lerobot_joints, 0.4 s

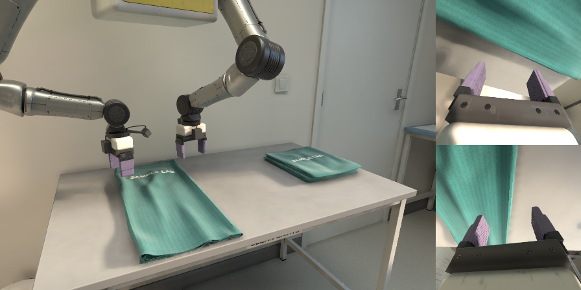R joints -51 -8 -10 117 -14 -68 6, 60 -140 139, 0 0 -100, 0 -100 0, 80. L joints 19 35 -109 116 7 -78 14, 60 120 139, 0 0 -100, -100 0 0, 80. Torso joints 662. Base. Camera -757 391 449, 75 -60 -28, -63 -78 0
{"right_j1.pos": -50.9, "right_j2.pos": -8.2, "right_j3.pos": -10.1, "right_j4.pos": 117.5, "right_j5.pos": -14.2, "right_j6.pos": -67.9, "right_j7.pos": 5.6, "right_grip.pos": 85, "left_j1.pos": 18.6, "left_j2.pos": 34.7, "left_j3.pos": -109.3, "left_j4.pos": 116.5, "left_j5.pos": 7.2, "left_j6.pos": -78.4, "left_j7.pos": 14.3, "left_grip.pos": 85, "t1.pos": 661.6, "forward.pos": 0.0, "left.pos": 0.0, "turn_left.pos": 0.0}

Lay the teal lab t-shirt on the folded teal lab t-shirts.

{"right_j1.pos": -50.9, "right_j2.pos": -8.2, "right_j3.pos": -10.1, "right_j4.pos": 117.5, "right_j5.pos": -14.2, "right_j6.pos": -68.0, "right_j7.pos": 5.6, "right_grip.pos": 85, "left_j1.pos": 18.6, "left_j2.pos": 34.7, "left_j3.pos": -109.3, "left_j4.pos": 116.5, "left_j5.pos": 7.3, "left_j6.pos": -78.4, "left_j7.pos": 14.3, "left_grip.pos": 85, "t1.pos": 661.6, "forward.pos": 0.0, "left.pos": 0.0, "turn_left.pos": -8.8}
